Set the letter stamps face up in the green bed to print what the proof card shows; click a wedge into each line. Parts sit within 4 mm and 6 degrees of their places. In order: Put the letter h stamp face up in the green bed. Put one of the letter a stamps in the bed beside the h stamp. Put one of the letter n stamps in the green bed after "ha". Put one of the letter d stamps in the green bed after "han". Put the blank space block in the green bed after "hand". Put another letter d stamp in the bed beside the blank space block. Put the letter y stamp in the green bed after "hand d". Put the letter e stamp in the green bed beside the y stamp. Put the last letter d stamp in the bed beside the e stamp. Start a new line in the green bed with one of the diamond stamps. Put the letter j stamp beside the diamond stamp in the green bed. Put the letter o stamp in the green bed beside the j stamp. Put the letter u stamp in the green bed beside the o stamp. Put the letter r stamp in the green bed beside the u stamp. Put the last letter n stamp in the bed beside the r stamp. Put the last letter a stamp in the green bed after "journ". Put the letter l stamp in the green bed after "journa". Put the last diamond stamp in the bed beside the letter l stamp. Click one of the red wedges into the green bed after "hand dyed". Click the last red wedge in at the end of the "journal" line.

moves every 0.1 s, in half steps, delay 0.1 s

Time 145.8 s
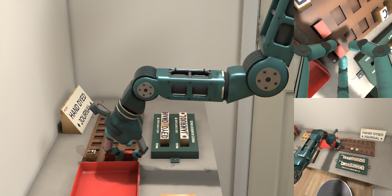C522 R482640506503587550589475538025t500479652i516510651m481511652e562579479

R498498500
R500486500
R502472502
R509458505
R519452508
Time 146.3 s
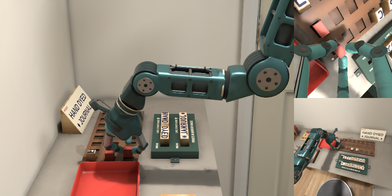C522 R482636507502587550589475538021t500479652i512507649m482510652e562580480

R535462514
R552480522
R565494528500500498500
R573500530
R569504530
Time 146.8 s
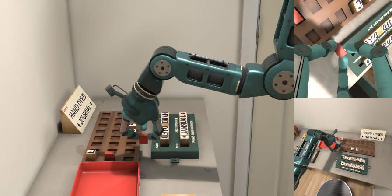C522 R494630512503587549589475539021t500479652i512507649m482510652e572581480

R561508527500498500500
R544508519
R527508511
R511504505
hold
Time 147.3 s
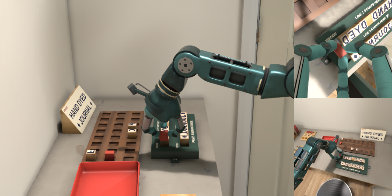C522 R507631517502587549588475540021t500479652i512507649m482510652e584582478

R500500500
hold
R500502500
R499506506501502494500
R499510512501504490500
R499516510501504492500
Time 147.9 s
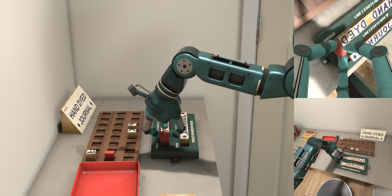C522 R507632518505587550588473539021t500479652i512507649m482510652e584582478

R501520506
R500518502
R500516502m505496498
R500516502
R500516502t500504498m504497498
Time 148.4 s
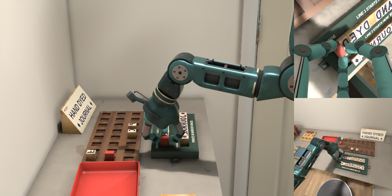C522 R507637519508586550588471538021t500479652i512507649m482510652e581582479

R502512500t500501500m501499500
Rt500499500i501500500m499500500
Rt500499500i501501500m499501500
R500500500t500498500i502501500m498501500
Rt500498500i503502501m498501500
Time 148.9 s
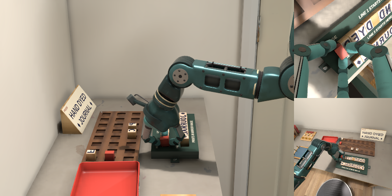C522 R507639519508586550588471538024t500477652i513507649m481511652e581582478

Ri502501500
Ri504502501
R500498500i505503501
R500486500i505503502
R500474500496500500500t500503500i501501502m502499500
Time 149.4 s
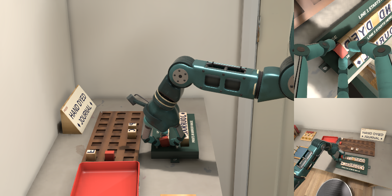C522 R507638519508586550588471538030t500475652i518510650m479512652e581582478

R500478502486500500500t500505500m504498500
R500490502473500503500t500505500i497499501
R500498502465500506500t500501500i499500500m501500500
R500500502463500506500t500504498i495497498m505497498
R500500502463500506500t500502500i498499500m502499500
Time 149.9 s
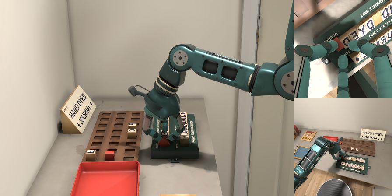C522 R507635519505595532589481543024t500480652i517510652m482510652e580582480

R498500500465500506500t500502499i497498499m503498499
R500502500465500506500t500504499i495497498m505497498
R500500502467500504500t500499501i501501501m499500501
R500500502478500501500t500502500i498499499m502499499
R500500500492500501500t500498501i503502502m497501502
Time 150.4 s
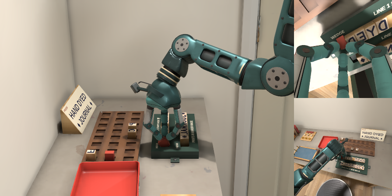C522 R507635518500600502589499546016t500483652i514508651m486508651e575582484

hold
Rt500501500i500500501m500500501
Rt500504500i497498500m504498500
Ri496498500
Rt500504500i496498500m504498500
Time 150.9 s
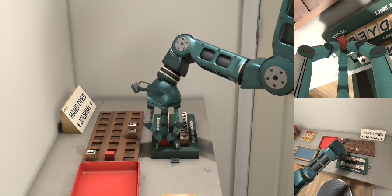C522 R507635518500600500589500546014t500485652i514508652m487508652e574581485

Rt500504500i496498500m504498500
Rt500504500i496498500m504498500
Rt500504500i496498500m504497500
R500500500t500504500i496498500m504497500
Rt500504500i496498500m504497500
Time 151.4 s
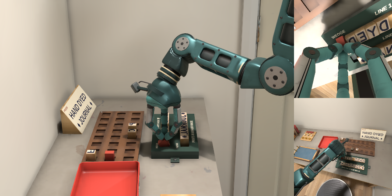C522 R507635518500600500589500546002t500491652i508505652m492505653e574581485

Rt500504500i496498500m504498500
Rt500503499i496498498m505497497
R500508498t500505498i494497497m507496496
R500516498m507496496
R500520498
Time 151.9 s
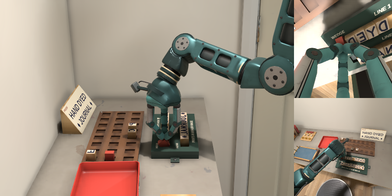C522 R507635519500600501589500546000t500492653i507504652m493504653e574581485

R500526496
R501530494
R501534492
R499534492
R499532490t500504498
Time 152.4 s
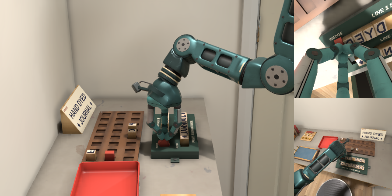C522 R507636520499600502589500546000t500492653i506503651m492505654e574581486

Rt500507496i492496497m511494494
hold
R499528490t500507497
R499514490
R499498490t500506497i493496498
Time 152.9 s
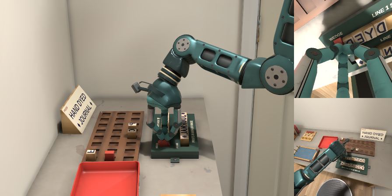C522 R507636520499600501589500546000t500493653i506503651m492505654e574581486

R499488490t500500498i499499499m504498496
R499480494500500498500t500488500i510506501m491505499
R498482498509498491500t500481500i517510501m483510500
R496490500518496484500t500482500i517510501m483510500
R494498501522494480500
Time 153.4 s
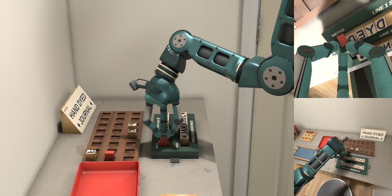C522 R506633518504600505588494547023t500479653i516509652m484509652e573581485

R492500501523496478500m495503500
R492502501523496478500
R492500501524496481500
R494500499524494481500
R494500499525496479500
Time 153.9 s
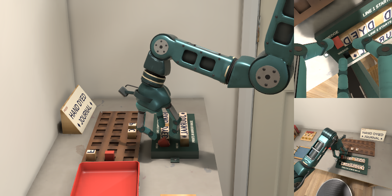C522 R505632519522594526583468546040t500472652i524514652m476514652e568580485

R494500501523496478500
R494500499520496480500
R496500500514496487500
hold
hold
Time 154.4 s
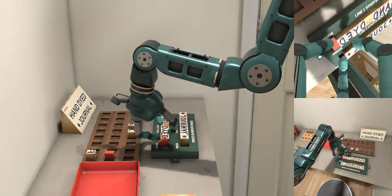C522 R504632520535584542575448542040t500472652i524514652m476514652e561579484

hold
R496512502499500506500t500501500i498499500m502499500
R490522501501500508500t500504499i494497498m506496498
R496526502t500501500i499499500m501499500
R502520500500500502500t500504499i495497498m505497498
